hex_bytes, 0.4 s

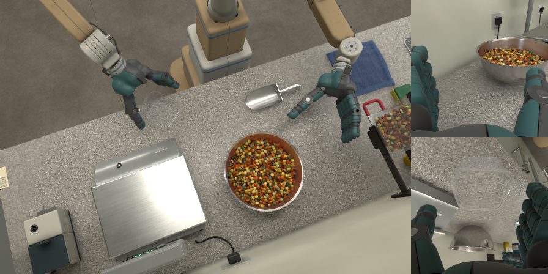R -173 986 381, 45 85 -27, 47 3 88, 149, tips 0 -90 181, 43 85 184, 14 85 184, -14 85 184, -43 85 184. L 387 941 292, -39 7 -92, -91 8 40, 156, tips 0 97 180, 43 -93 183, 14 -93 183, -14 -93 183, -43 -93 183. Camera 1099, 1 97 25, 100 -1 0

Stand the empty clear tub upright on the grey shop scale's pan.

8B68109958008008001D68008097FB8007E18038007E18038007E18038007E1803800800800800800800000800800800800800800800800800800800800800800800
